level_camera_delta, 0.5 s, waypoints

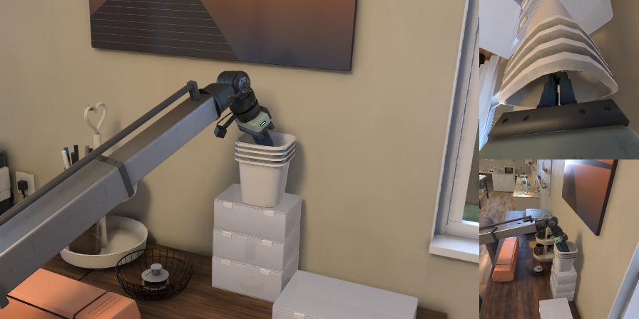R 87 455 1429, 44 85 30, -57 0 82, 10. Camera 1628, 1 32 95, 100 -3 0

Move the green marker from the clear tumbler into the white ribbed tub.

R500501500500500500530
